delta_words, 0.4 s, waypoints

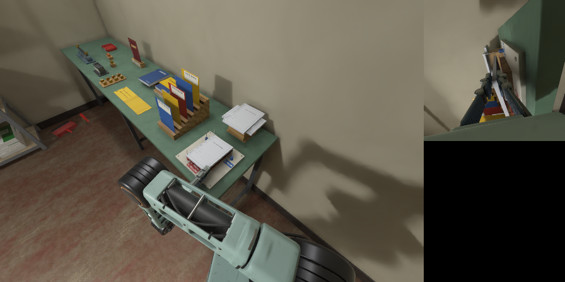R -28 699 398, 59 -2 81, 5 100 -1, 15. Base. Head 16 50. Camera 760, 0 77 64, 100 0 0

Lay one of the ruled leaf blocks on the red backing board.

R right 14 up 6 near 19 tipaway 1 open 1 B500500500 E496500
